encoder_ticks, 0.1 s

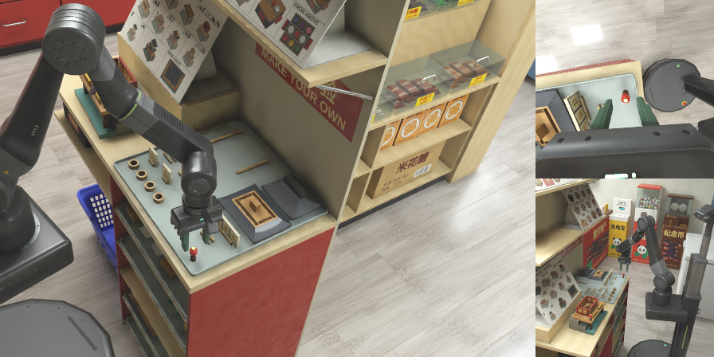R joints 41 37 94 0 49 64, 367 -353 81, 0 0 -100, -97 26 0, 43. Torso joints 487. Base. Camera -240 -1009 1179, 57 44 -69, 70 -70 12
2512,2475,3112,2046,2602,2777,43,487,0,0,2048

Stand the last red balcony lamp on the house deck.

2510,2474,3115,2046,2600,2780,43,487,0,0,2048
